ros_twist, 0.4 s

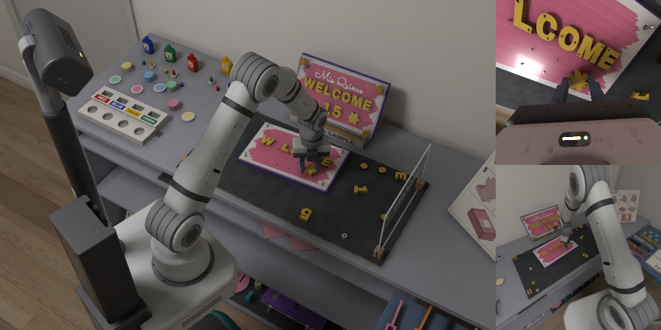R 590 75 46, 0 0 -100, 79 -62 0, 37. Base. Camera -318 -828 1487, 40 54 -74, 77 -63 -5

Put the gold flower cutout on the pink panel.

twist: {linear: {x: 0.000, y: 0.001, z: -0.012}, angular: {x: 0.00, y: 0.00, z: 0.00}}
gripper: {position: 0.029}
cmd_vel: {linear: {x: 0.000, y: 0.000}, angular: {z: 0.000}}
